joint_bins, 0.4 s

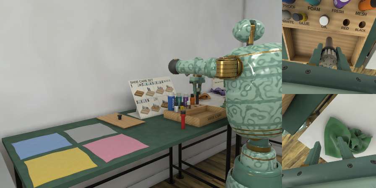R joints 89 72 -76 115 129 -117 22, 431 -358 186, 1 1 -100, 87 -50 0, 44. L joints 99 9 -90 93 126 -110 114, 451 -17 173, 0 1 -100, -8 -100 -1, 33. Torso joints 301. Base. Camera -557 1256 466, 78 -60 -18, -61 -79 -3

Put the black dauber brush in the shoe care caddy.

128 128 128 128 128 128 128 102 123 77 133 53 123 124 106 67 128 128 128 128
